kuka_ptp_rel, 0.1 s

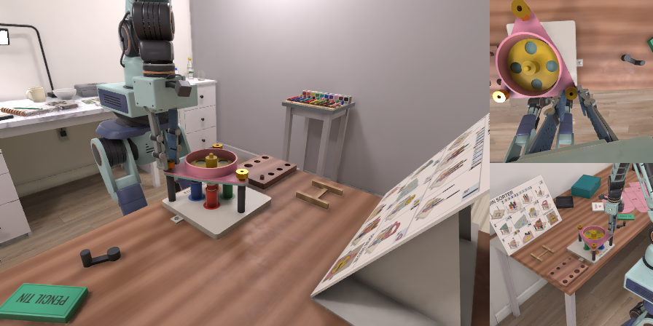R joints 6 28 -23 123 19 33 -55, 389 -174 910, 0 0 -100, 22 -98 0, 27. Torso joints 387. Base. Camera 895 -495 1153, -59 70 -40, 76 65 2

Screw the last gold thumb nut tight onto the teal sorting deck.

PTP_REL {A1 -3.55, A2 1.00, A3 -4.20, A4 -0.02, A5 3.82, A6 0.80, A7 8.71}
GRIP(21.1)
